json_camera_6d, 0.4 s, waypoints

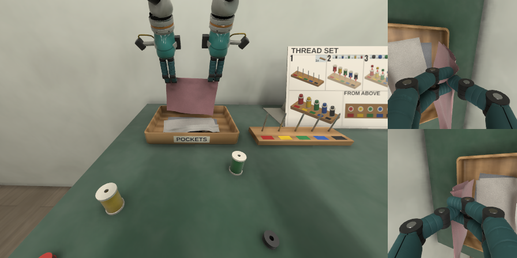R 68 -185 462, -1 52 85, 0 85 -52, 0, tips 0 1 141, 12 1 143, -12 4 145. L -78 -183 464, 1 53 85, 0 -85 53, 0, tips 0 3 141, 12 -7 145, -12 -6 144. Base. Head 3 32. Camera 259, 0 -85 -53
{"right": {"position": [0.068, -0.185, 0.462], "rotation": [1.000, 0.007, 0.005, -0.003, 0.851, -0.525], "gripper": 0.000, "thumb": [0.000, 0.001, 0.141], "index": [0.012, 0.001, 0.143], "middle": [-0.012, 0.004, 0.145]}, "left": {"position": [-0.078, -0.183, 0.464], "rotation": [-1.000, 0.006, 0.011, 0.001, -0.850, 0.527], "gripper": 0.000, "thumb": [0.000, 0.003, 0.141], "index": [0.012, -0.007, 0.145], "middle": [-0.012, -0.006, 0.144]}, "base": [0.000, 0.000, 0.000], "head": [0.054, 0.560]}

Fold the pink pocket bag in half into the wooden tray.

{"right": {"position": [0.069, -0.163, 0.466], "rotation": [1.000, 0.007, 0.005, -0.003, 0.852, -0.524], "gripper": 0.000, "thumb": [0.000, 0.016, 0.132], "index": [0.012, -0.011, 0.137], "middle": [-0.012, -0.011, 0.137]}, "left": {"position": [-0.077, -0.162, 0.468], "rotation": [-1.000, 0.006, 0.010, 0.000, -0.850, 0.527], "gripper": 0.000, "thumb": [0.000, -0.012, 0.133], "index": [0.012, 0.008, 0.137], "middle": [-0.012, 0.007, 0.138]}, "base": [0.000, 0.000, 0.000], "head": [0.054, 0.560]}
